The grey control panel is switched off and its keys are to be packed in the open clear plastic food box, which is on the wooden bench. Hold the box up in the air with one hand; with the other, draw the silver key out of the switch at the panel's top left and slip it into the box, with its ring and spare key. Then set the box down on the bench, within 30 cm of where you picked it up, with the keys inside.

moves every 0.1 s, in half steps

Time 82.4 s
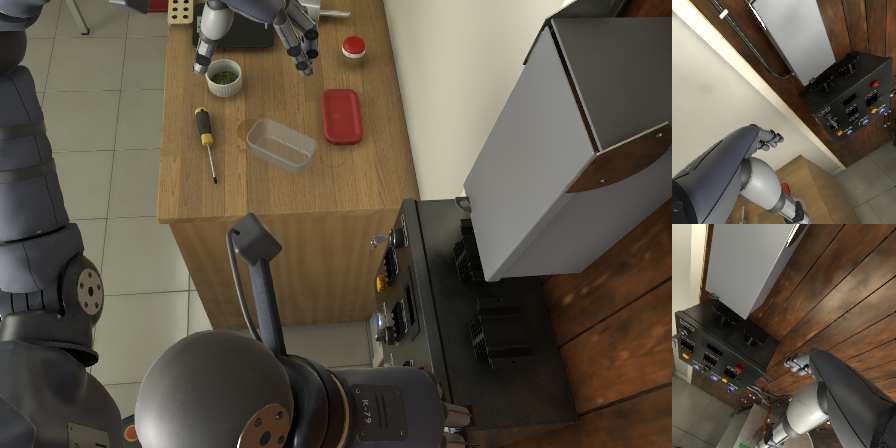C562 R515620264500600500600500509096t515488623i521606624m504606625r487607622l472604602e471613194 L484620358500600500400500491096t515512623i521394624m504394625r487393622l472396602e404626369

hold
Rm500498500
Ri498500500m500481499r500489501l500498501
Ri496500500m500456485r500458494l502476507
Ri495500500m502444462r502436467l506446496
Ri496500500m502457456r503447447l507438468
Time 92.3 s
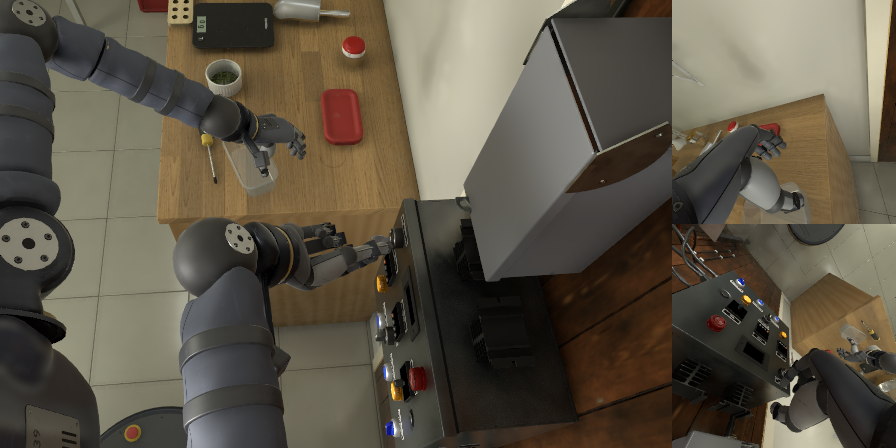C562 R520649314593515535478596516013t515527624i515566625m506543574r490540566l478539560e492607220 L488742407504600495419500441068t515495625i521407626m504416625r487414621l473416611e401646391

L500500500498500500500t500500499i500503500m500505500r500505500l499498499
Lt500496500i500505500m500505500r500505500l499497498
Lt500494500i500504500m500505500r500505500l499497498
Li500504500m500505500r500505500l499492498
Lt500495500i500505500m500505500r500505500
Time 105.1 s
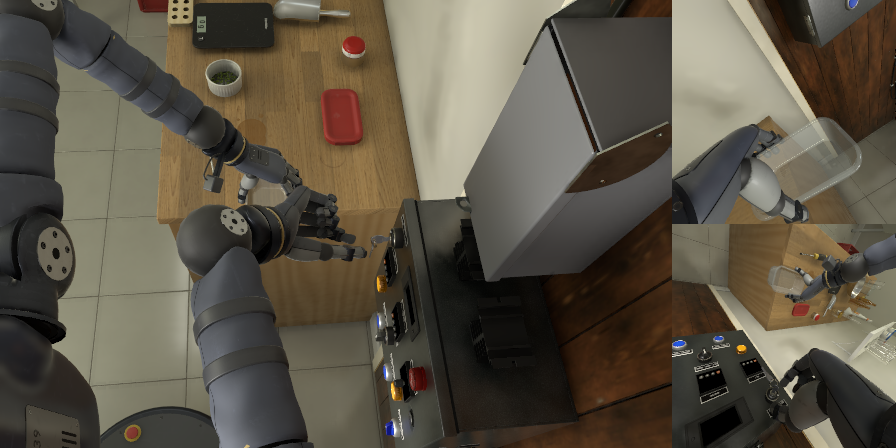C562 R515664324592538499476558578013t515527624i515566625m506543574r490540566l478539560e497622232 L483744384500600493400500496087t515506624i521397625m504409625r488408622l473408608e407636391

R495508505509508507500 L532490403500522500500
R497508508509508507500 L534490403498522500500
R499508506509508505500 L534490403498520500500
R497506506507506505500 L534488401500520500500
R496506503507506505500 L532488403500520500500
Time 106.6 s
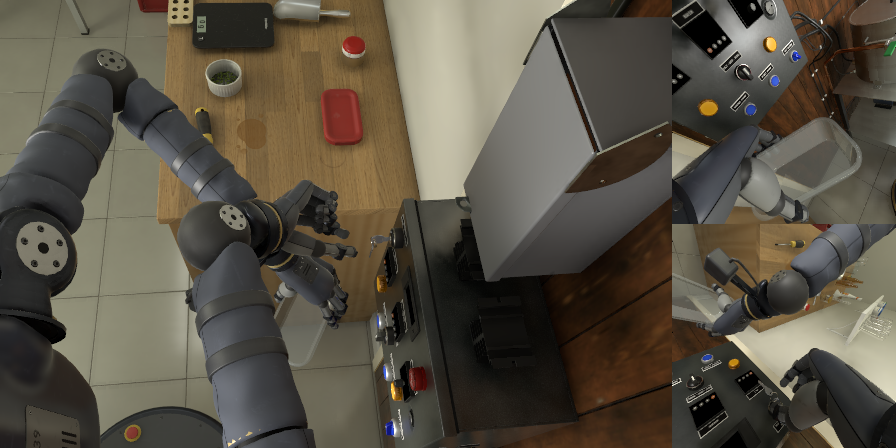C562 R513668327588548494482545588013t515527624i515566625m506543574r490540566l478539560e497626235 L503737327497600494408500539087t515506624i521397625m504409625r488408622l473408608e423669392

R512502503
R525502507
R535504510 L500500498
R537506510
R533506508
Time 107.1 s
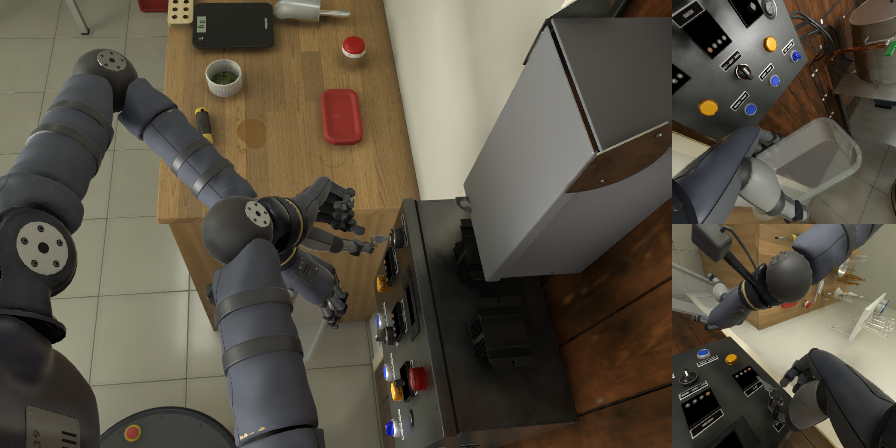C562 R520669330588548493482545588013t515527624i515566625m506543574r490540566l478539560e497628235 L503737327497600493408500539087t515506624i521397625m504409625r488408622l473408608e423669392

R530504504
R522504501
R516504498 Lt501485503i499506502m501505500
hold
hold
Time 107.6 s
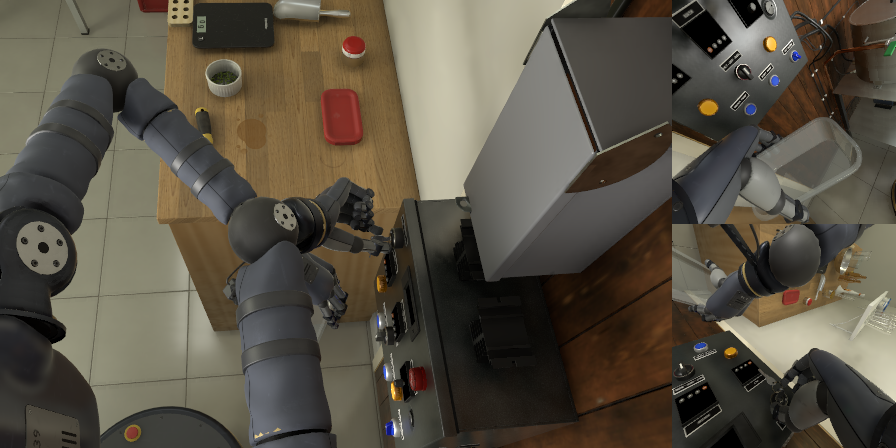C562 R525670330588548494482545588013t515527624i515566625m506543574r490540566l478539560e498630235 L503737327497600493408500539089t516507624i521397625m504409625r488408622l473408608e423669392

Rt500504500i500497500
Rt500505500i500496500
Rt500505500
Rt500504500i500496500
Rt500504500i500496500
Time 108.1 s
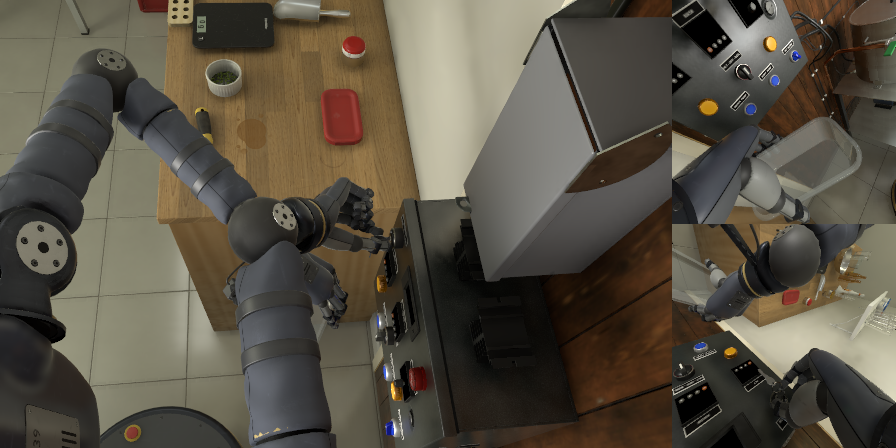C562 R525670330588548494482545588007t515532624i515563625m506543574r490540566l478539560e498630235 L503737327497600493408500539089t516507624i521397625m504409625r488408622l473408608e423669392

Rt500504500i500496500
Rt500504500i501496500
Rt500504500i501496500
Rt500504500i501496500 Lt499484502i500506502m500505500
Rt500504500i500496500
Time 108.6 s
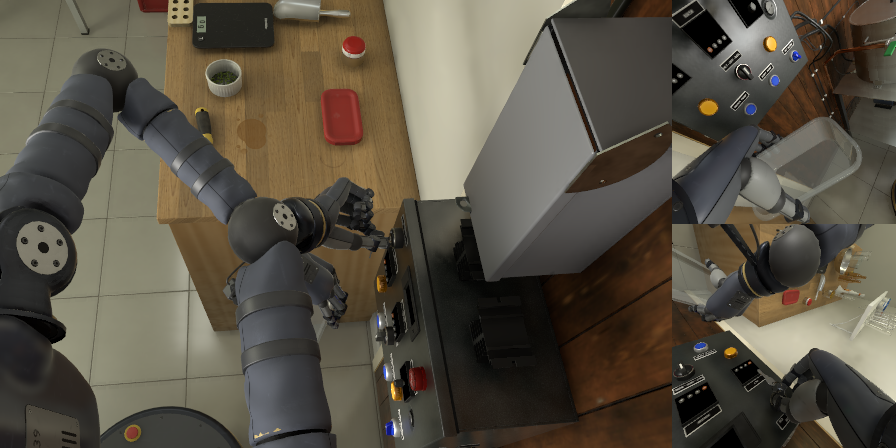C562 R525670330588548494482545588000t515538624i516557625m506543574r490540566l478539560e498630235 L503737327497600493408500539089t516507624i521397625m504409625r488408622l473408608e423669392

Rt500504500i500496500
Rt500504500i500496500
Rt500504499i500497499
Rt501512495i502489495m500500498r500500498l501500498
R502500500t502519491i503482491m500500497r500500497
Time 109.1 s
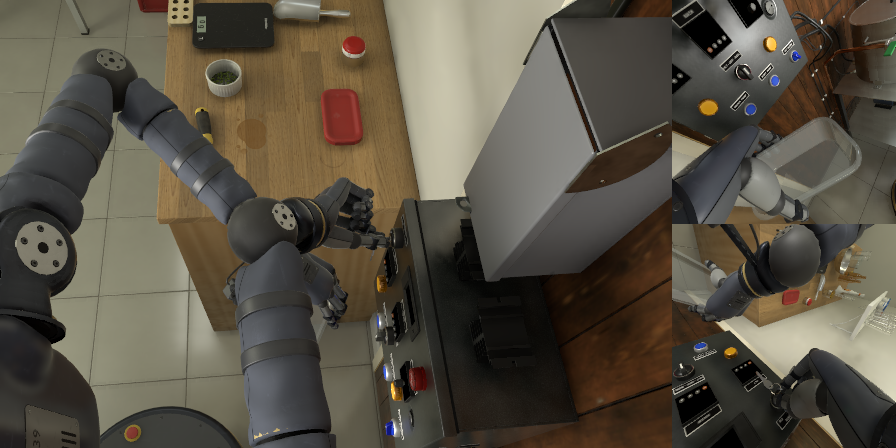C562 R525670330588548494482545588000t515541625i516554625m506543574r490540566l478539559e498630235 L503737327497600493408500539087t516505624i521397625m504409626r488408622l473408608e423669392

Rt502521491i504480491l501500497
R498500500m500500497r500500497l501500497
Rt502519492i496482491m500500497r500500497
Rt505519492m500500497l501500498
Rt507516494i503485493m500500497r500500497l500500498
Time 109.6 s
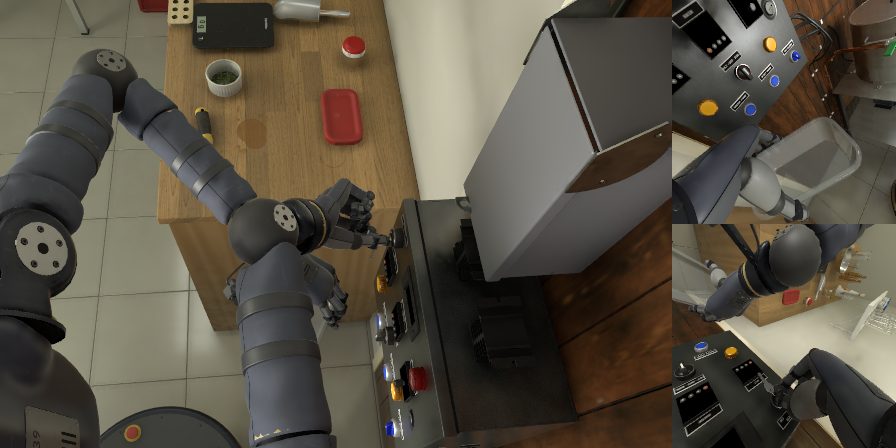C562 R525670330588548494482545588000t513542623i518552625m506543569r490540561l479539555e498630235 L503737327497600493408500539087t516505624i521397625m504409626r488408622l473408608e423669392

Rt506513495i501488495m500500497l500500498
Rm500500497r500501497l500500498
Rt505515494i500485493m500500497l500501498
Ri502485494m500500497r500501498
Rt506516494m500501498r500501498
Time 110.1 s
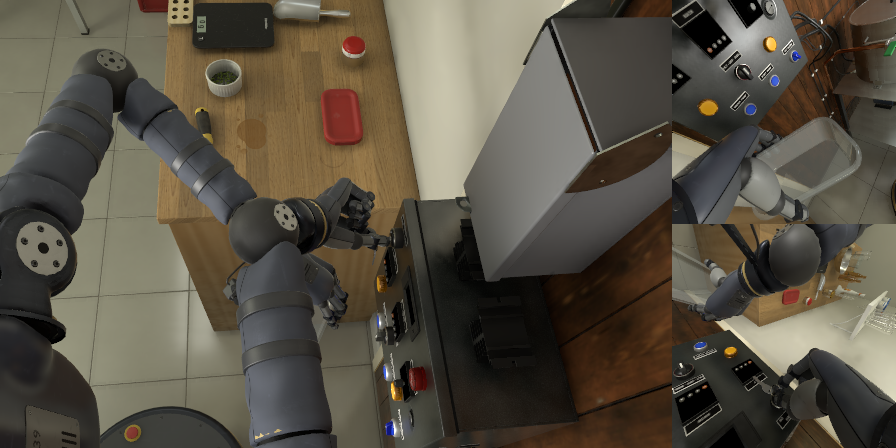C562 R526670330588547494482545588000t515542624i522552625m506544564r490541558l479540552e498630235 L503737327497600493408500539087t516505624i521397625m504409626r488408622l473408608e423669392

Rt505518493i498483492l500501499
Rt505520491i500481490m500501499r500501499
Ri501481491r499502499l500501499
Rt507520492i503483492
Rt507514495i502489495
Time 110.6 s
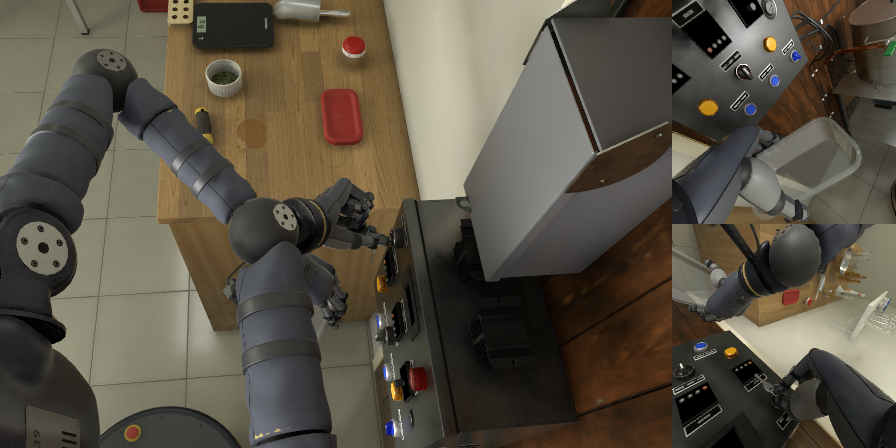C562 R525670330588548494482545588000t514542624i518552625m506545563r490543556l478541551e498630235 L503737327497600493408500539087t516505624i521397625m504409626r488408622l473408608e423669392

Rt507508497i500494497
Rt506510496i499491496 Lt500487502i499507502
hold
Rt506508497i501492497
Ri501493498
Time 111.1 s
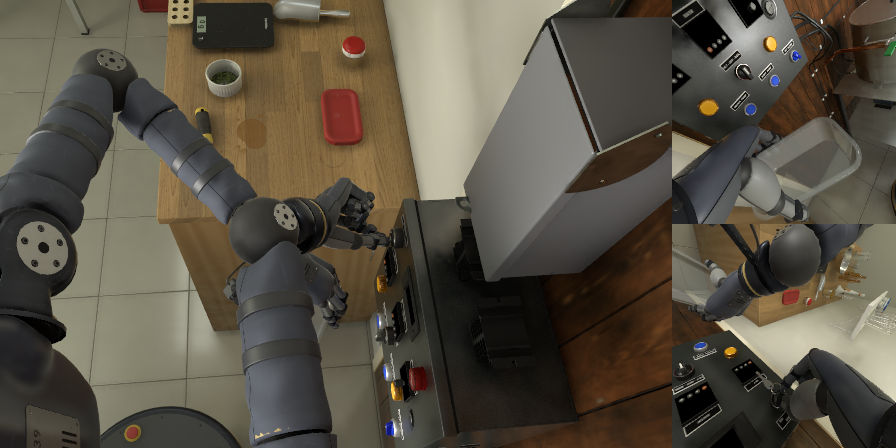C562 R525670330588548494482545588000t515541624i516553625m506545563r490543556l478541551e498630235 L503737327497600493408500539087t516505624i521397625m504409626r488408622l473408608e423669392

hold
Rt504509497
hold
hold
hold
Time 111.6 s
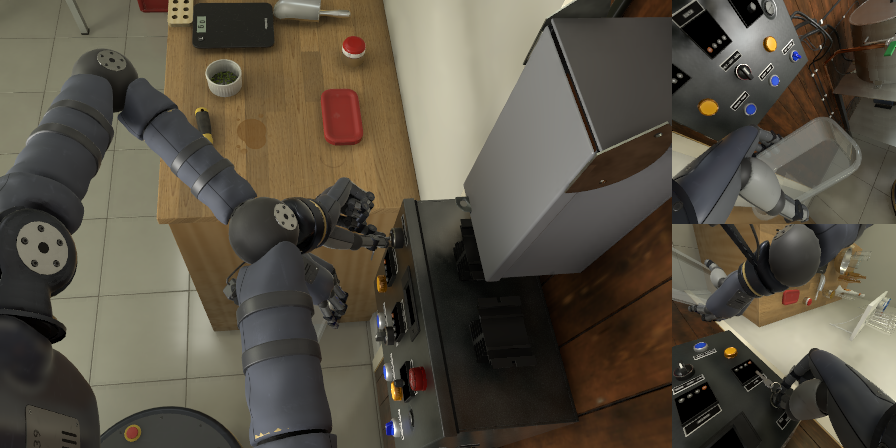C562 R525670330588548494482545588000t517541624i516554625m506545563r490543556l478541551e498630235 L503737327497600493408500539087t516505624i521397625m504409626r488408622l473408608e423669392

hold
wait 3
Rt502509497i501492497
hold
Rt501508498i501493497
R494500499t502507498
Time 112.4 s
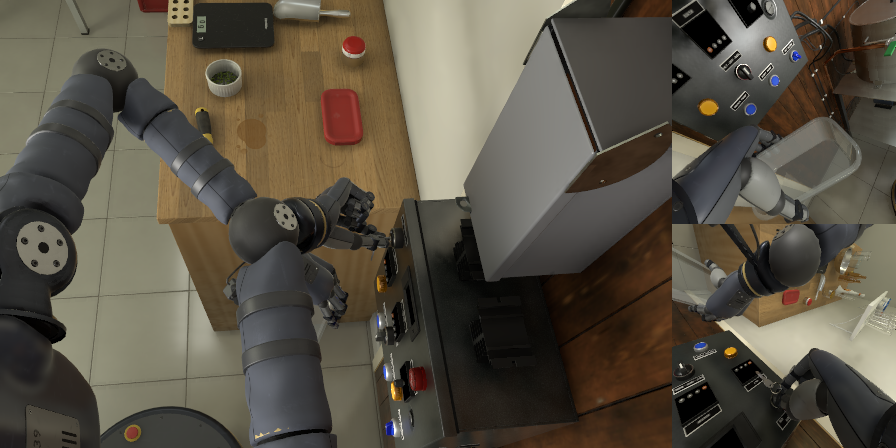C562 R525670330588548494482545588000t516541624i516553625m506545563r490543556l478541551e498630235 L503737327497600493408500539087t516505624i521397625m504409626r488408622l473408608e423669392

R490500499i501494498
R486498498
R484498498t502509497i501492497
Rt503511496i502490496
Rt502512495i502488495 Lt499488502i500507502r500502501
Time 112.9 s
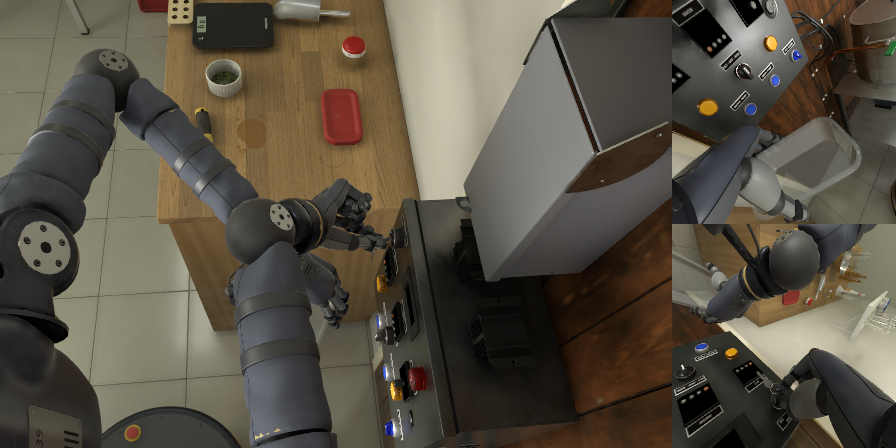C562 R524671330588548493482545588000t516541624i516554625m506545563r490543556l478541551e498630235 L503737327497600493408500539087t516505624i521397625m504409626r488408622l473408608e423669392

Rt502514495i502487495
Rt502515494i502486494
hold
hold
hold
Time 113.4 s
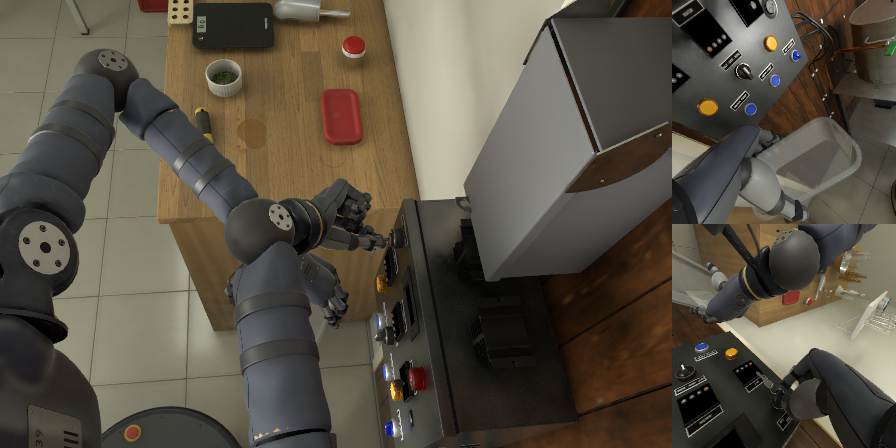C562 R524671330588548493482545588000t516542624i516553625m506545563r490543556l478541551e498630235 L503737327497600493408500539088t515506624i521397625m504409626r487408622l473408608e423669392

hold
R486498500t503516494i503484493
R484498500t503518493i503482492
R482498500
R482498500i503482492
Ri499481491
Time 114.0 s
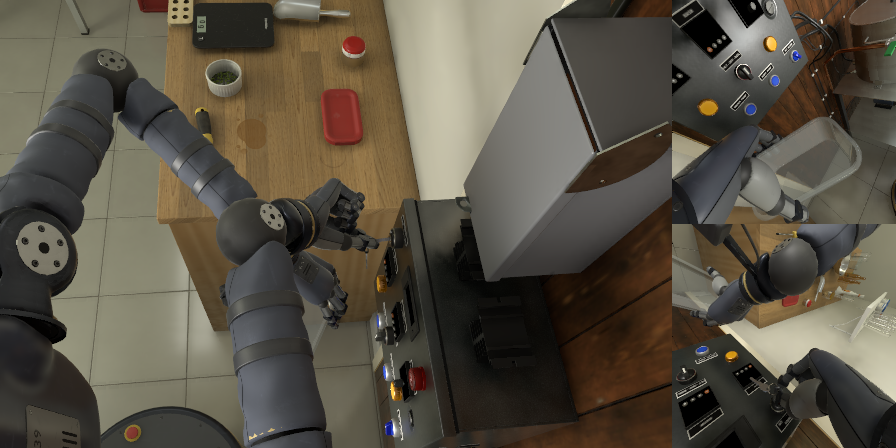C562 R522670330588548494482545588000t518542624i521553625m506545563r490543556l478541551e498629235 L503737327497600493408500539088t515506624i521397625m504409626r487408622l473408608e423669392

R498500500
hold
R502500498
hold
hold
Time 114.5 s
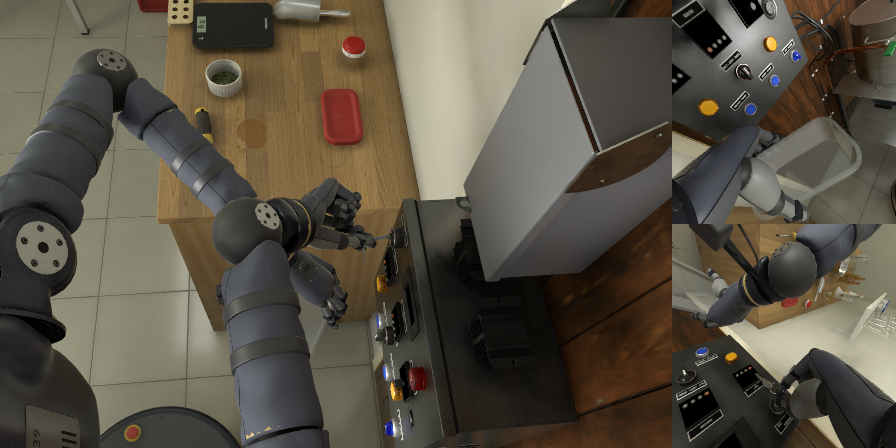C562 R521670330588548494482545588000t516542624i517553625m506545563r490543556l478541551e498629235 L503737327497600493408500539088t515506624i521397625m504409626r487408622l473408608e423669391

Rt502511496i502487495
Rt501506498i501492497 L500500500
hold
hold
R496500498
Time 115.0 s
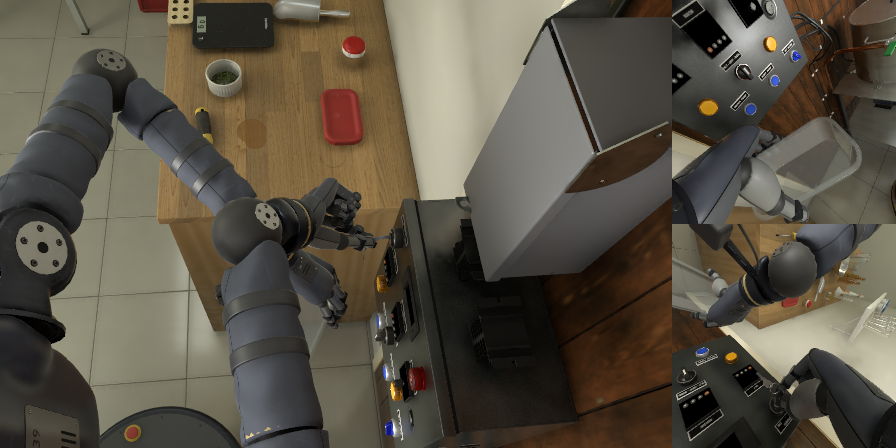C562 R521670330588548494482545588000t516541624i517554625m506545563r490543556l478541551e498629235 L503737327498600493408500539088t515506624i521397625m504409626r487408622l473408608e423669392

R488500499
R478500497
R470500496e496490502
R466506494503496504500t501509497i501491497e503494490
R467516488507490509500
